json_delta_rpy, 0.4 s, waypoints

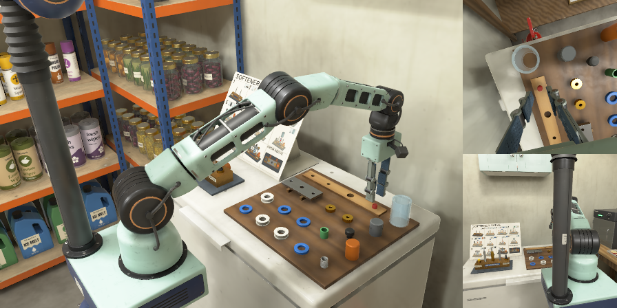R 692 -81 76, 0 0 -100, -100 0 0, 35. Base. Camera -235 -722 784, 50 73 -46, 81 -59 -7

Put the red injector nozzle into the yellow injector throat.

{"arm": {"position": {"x": -0.7, "y": -2.2, "z": -33.2}}, "base": {"forward": -0.1, "left": 0.2, "turn_left": 0.0}}
